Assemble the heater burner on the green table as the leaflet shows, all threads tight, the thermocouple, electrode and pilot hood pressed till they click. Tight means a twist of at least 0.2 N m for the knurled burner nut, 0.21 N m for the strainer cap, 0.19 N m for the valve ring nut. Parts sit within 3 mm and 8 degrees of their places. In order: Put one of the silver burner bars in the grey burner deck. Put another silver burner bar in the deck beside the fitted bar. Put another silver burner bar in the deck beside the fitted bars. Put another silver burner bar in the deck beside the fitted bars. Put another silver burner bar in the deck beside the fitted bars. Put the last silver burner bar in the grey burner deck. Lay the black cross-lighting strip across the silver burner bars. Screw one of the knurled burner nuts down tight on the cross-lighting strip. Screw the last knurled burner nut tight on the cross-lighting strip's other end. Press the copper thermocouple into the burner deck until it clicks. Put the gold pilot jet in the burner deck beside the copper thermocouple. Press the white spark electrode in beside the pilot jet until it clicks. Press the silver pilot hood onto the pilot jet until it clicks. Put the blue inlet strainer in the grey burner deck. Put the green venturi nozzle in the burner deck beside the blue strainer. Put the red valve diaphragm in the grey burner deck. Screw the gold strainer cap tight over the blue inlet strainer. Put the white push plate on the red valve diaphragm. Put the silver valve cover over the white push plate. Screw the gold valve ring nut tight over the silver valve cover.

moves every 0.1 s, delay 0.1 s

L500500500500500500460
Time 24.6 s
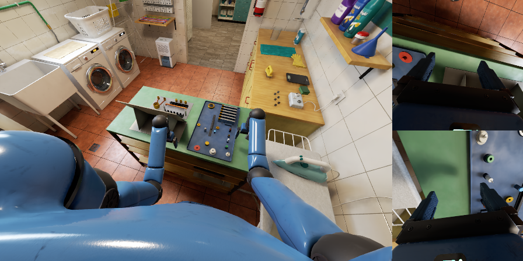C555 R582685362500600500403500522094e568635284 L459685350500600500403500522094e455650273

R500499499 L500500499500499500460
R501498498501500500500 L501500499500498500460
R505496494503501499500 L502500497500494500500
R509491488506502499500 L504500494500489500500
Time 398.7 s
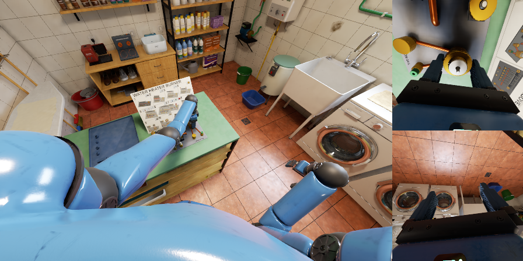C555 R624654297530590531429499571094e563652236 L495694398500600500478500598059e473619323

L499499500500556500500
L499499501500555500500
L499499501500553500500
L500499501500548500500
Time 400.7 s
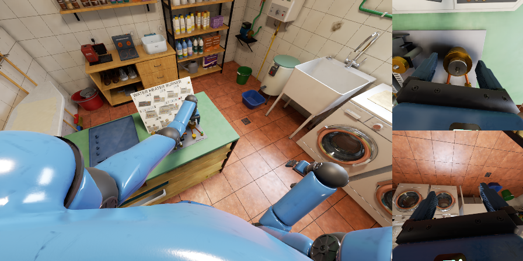C555 R624653297530590531429499571094e563652236 L495694398500600500596500527085e473619323

L500499500
L499492497
L497483491
L494476482
L492471473
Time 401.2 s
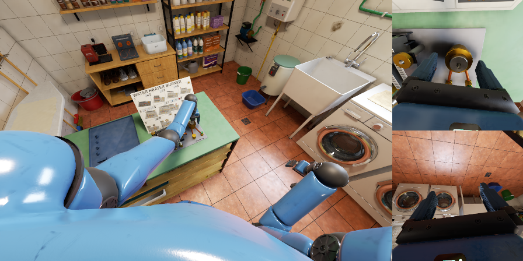C555 R624654297530590531429500571094e563652236 L495690396500600501596500527085e472623320

L491468469
L490470466
L489477463
L491486468
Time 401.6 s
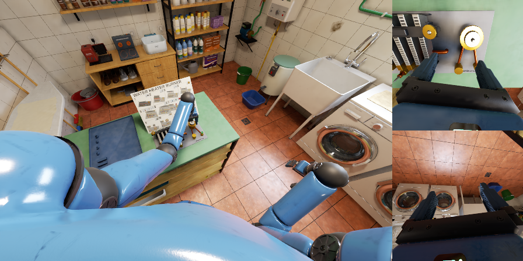C555 R624653297530590531429499571094e563652236 L491677384500600501596500527085e469634308

L494494480
L497499491
L499500498
hold
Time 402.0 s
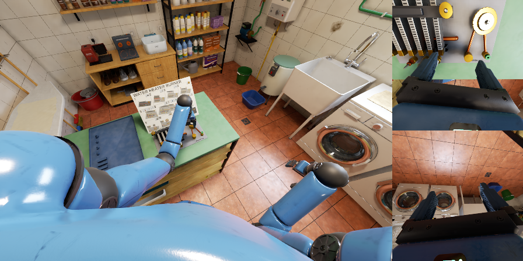C555 R624653297530590531429499571094e563652236 L488673375500600501596500527085e467639301

hold
L500500500499500500487
L501499503
L502499508
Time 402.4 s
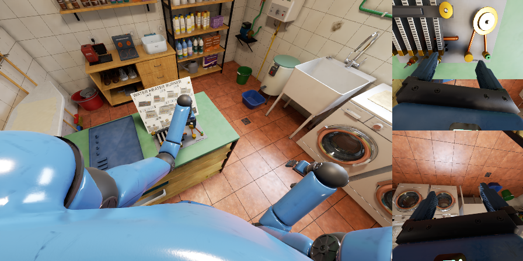C555 R624653297530590531429499571094e563652236 L488673374500600500596500527085e467639301

L506500519
L509502530
L511509538
L512518540
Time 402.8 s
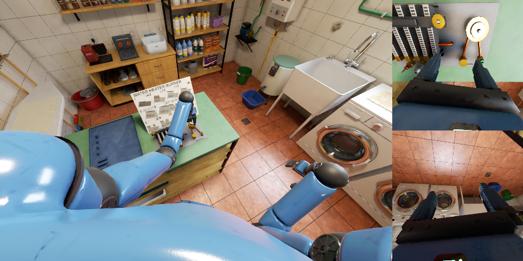C555 R624653297530590531429499571094e563652236 L491674383500600499596500527072e469634308

L510527534
L507532524
L504532513
L502527505
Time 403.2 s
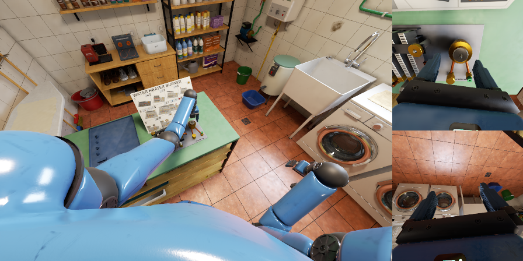C555 R624654297530590531429500571094e563652236 L495685397500600499596501527072e472621321

L501518501
L500509501
L500504500
hold
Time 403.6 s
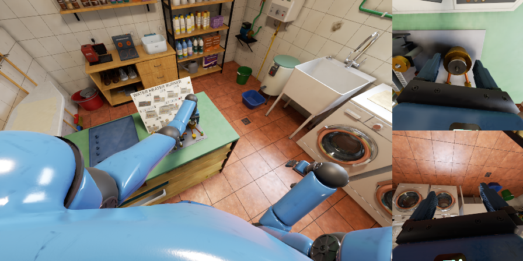C555 R624653297530590531429499571094e563652236 L495693398500600499596500527072e473618324

hold
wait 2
L500500500500500500496
hold
hold
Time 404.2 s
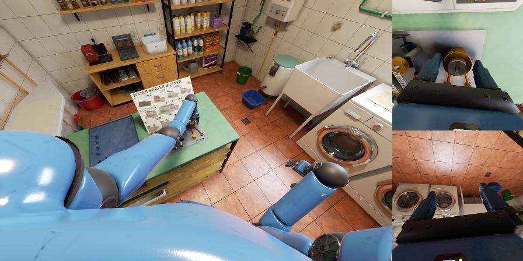C555 R624653297530590531429499571094e563652236 L495694398500600500596500527072e473618323

L500499500500500500496
hold
L499500499500500500496
L499500499
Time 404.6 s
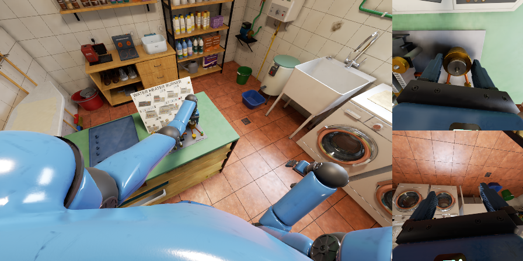C555 R624653297530590531429499571094e563652236 L495693398500600500596500527064e473618323

L500500500500500500496
hold
L500499500500500500496
L500499500500501500500
